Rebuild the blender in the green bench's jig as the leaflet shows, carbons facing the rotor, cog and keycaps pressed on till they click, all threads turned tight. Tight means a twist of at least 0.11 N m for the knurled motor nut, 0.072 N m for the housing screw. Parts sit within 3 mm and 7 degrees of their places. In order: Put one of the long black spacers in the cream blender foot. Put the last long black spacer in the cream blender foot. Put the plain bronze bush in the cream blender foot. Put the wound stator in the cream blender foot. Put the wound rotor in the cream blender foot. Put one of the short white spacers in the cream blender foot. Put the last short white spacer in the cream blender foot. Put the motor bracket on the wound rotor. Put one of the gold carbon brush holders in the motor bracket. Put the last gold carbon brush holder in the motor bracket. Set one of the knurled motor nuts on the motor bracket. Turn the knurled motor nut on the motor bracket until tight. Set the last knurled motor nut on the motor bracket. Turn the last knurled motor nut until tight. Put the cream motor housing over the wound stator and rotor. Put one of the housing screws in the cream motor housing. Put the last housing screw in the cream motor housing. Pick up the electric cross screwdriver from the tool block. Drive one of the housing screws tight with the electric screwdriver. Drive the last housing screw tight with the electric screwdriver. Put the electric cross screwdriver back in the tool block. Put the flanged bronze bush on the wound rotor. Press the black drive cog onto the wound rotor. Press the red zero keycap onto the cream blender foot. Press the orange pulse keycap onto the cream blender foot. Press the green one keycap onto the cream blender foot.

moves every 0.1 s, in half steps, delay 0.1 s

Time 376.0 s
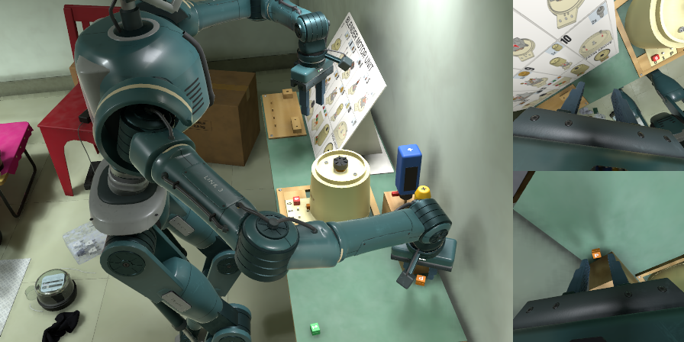C539 R564722437511595529407500535034e490650395 L520689547500600500433500425050e489645614

R500512500
R502504501
hold
hold
hold
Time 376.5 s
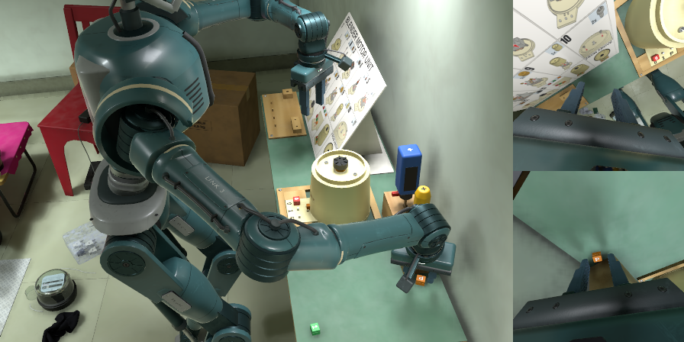C539 R564723437511595529406500535034e491651395 L520689547500600500433500425050e489645614

hold
R504512505500504500500
R507524508500508500500
R506530510
R503526506
R503520504
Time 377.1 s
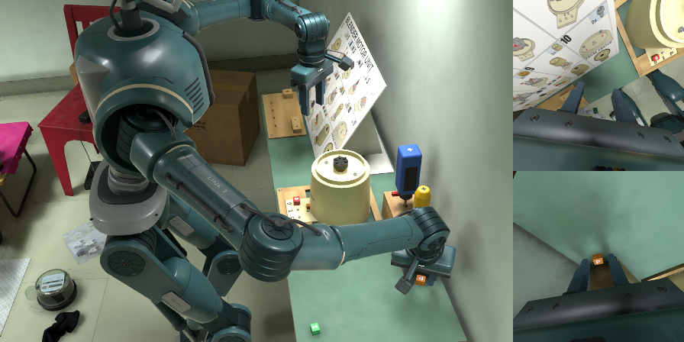C539 R565728439512595528408500539034e492653397 L520689547500600500433500425050e489645614

R500512500
R500506500
hold
hold
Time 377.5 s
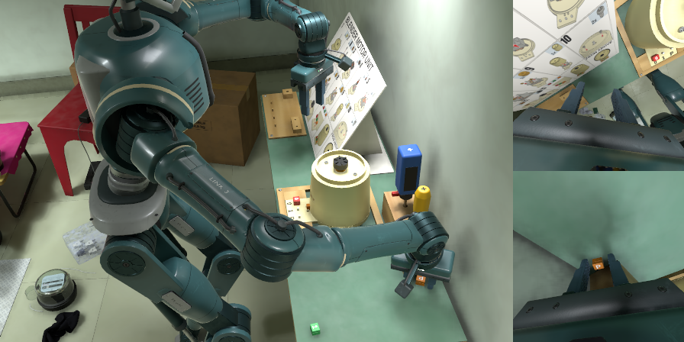C539 R565730439512595528408500539034e492654398 L520689547500600500433500425050e489645614

R500500500500500500466
hold
hold
hold
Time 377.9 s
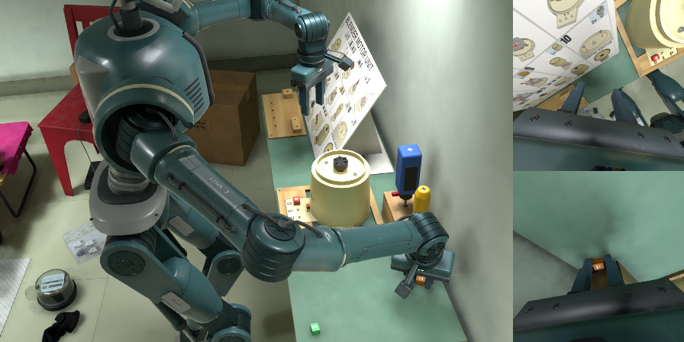C539 R565730439512595528408500539020e492654398 L520689547500600500433500425050e489645614

hold
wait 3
R500488500
R500472500
R500452500500498500500
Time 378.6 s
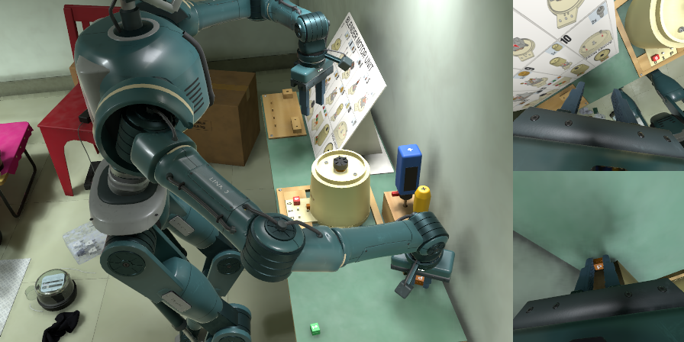C539 R565730439512595528408500539017e492654398 L520689547500600500433500425050e489645614

R497436501
R496422503500496500500
R494420503500494500500
R486434506500486500500
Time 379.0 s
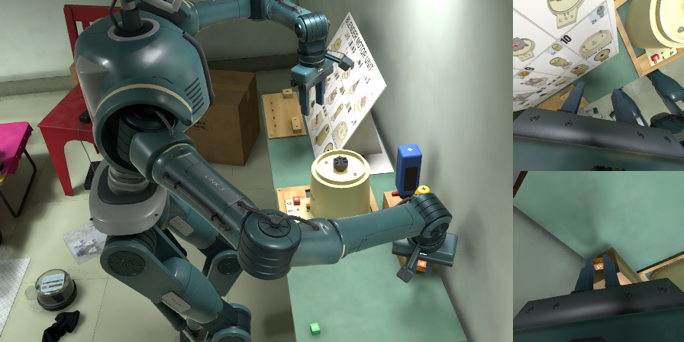C539 R565717439512595528407500537017e491649395 L520689547500600500433500425050e489645614

R476456507500478500500
R463482514502466501500
R452502518501454503500
R440522520499444502500
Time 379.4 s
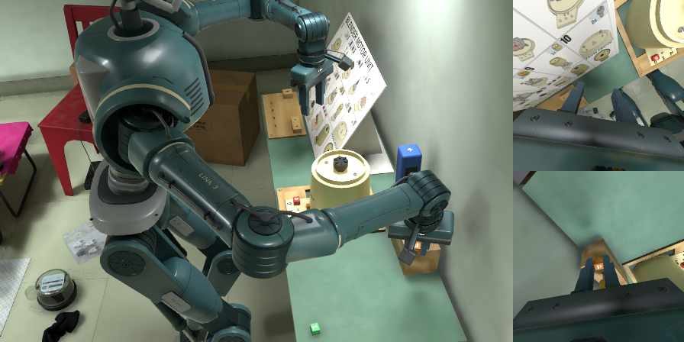C539 R559707441506595530402500518017e488646392 L520689547500600500433500425050e489645614

R437538521500440500500e489502492
R438556519500442500500e493510496
R447568515499448502500
R460568511499462502500
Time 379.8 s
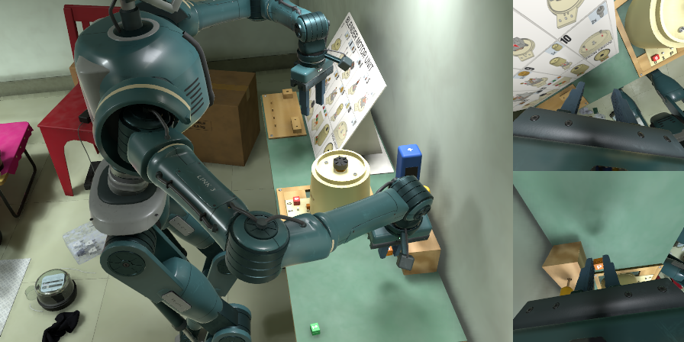C539 R547714445495595530402501481017e487647391 L519689547500600500433500425050e489646614

R476558507500478500500
R487540502500490500500
R495528502500494500500
R497516501
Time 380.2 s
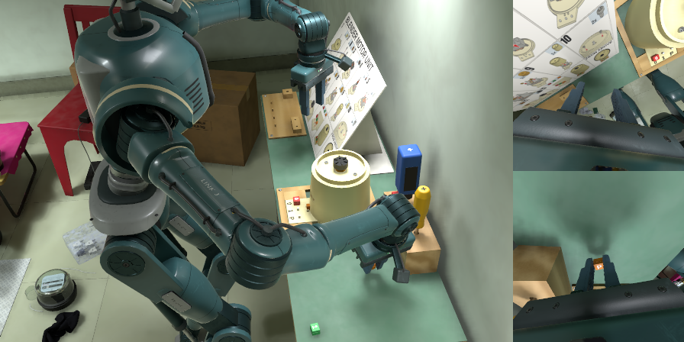C539 R541726447488595528407500462017e487651392 L520689547500600500433500425050e489646614

R499510502
R500504500500500500500
hold
hold
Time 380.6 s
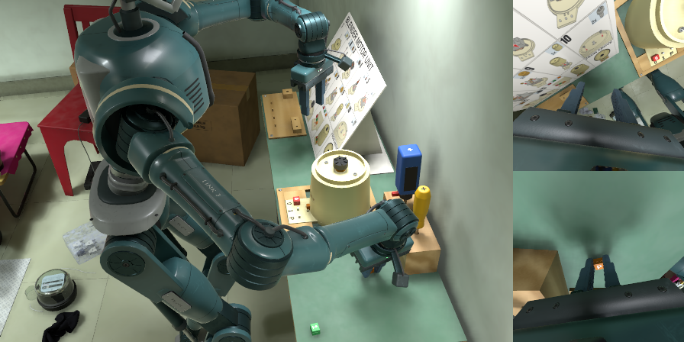C539 R541729447488595528408500461017e487652393 L520689547500600500433500425050e489646614

R500500500
R500502500
R500506500
R500508500
R500508500
R500506500
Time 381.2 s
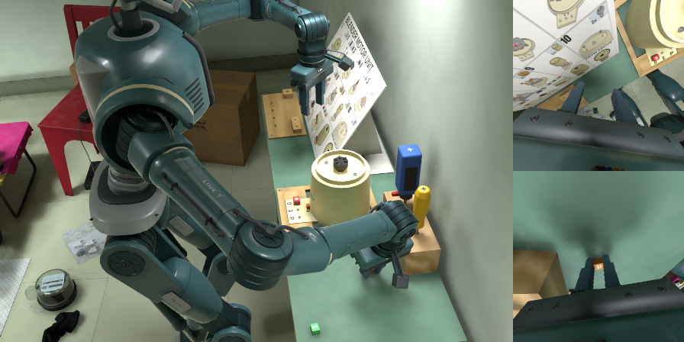C539 R541730447488595528408500461017e487653393 L520689547500600500433500425050e489646614

R500506500
R500506500
R500500500
hold
hold
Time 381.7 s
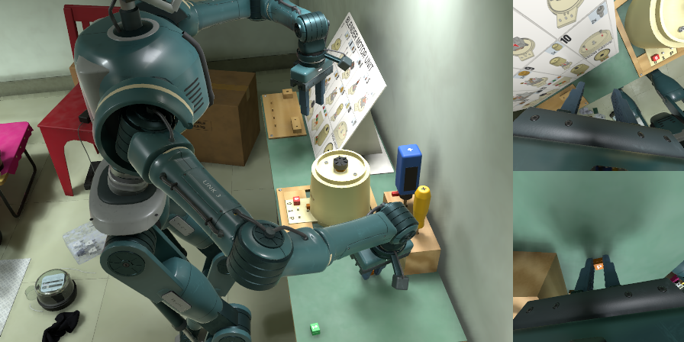C539 R541730447488595528408500461017e487653393 L519689547500600500433500425050e489646614

hold
hold
hold
R500500500500500500513
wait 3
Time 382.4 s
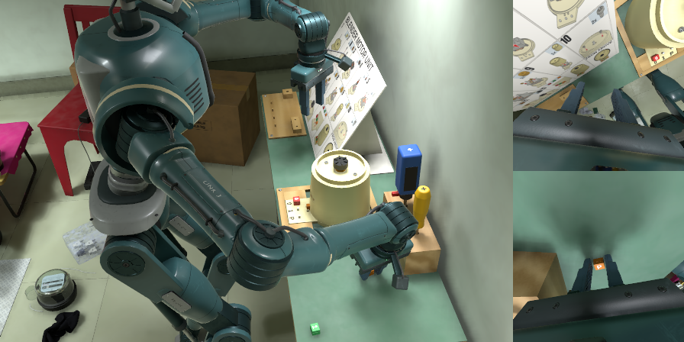C539 R541730447488595528408500461030e487653393 L520689547500600500433500425050e489646614

R500496500
R500486500
R500472500498500499500
R500458500496500498500
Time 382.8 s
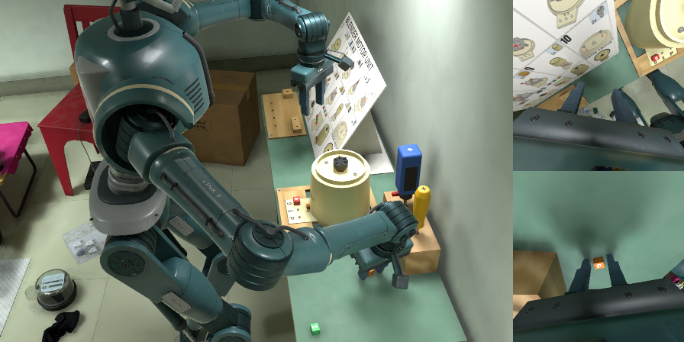C539 R541729447488595528408500461030e487653393 L520689547500600500433500425050e489646614

R499456502492500498500
R500470504487500495500
R497488505481500492504
R497502505474500489500
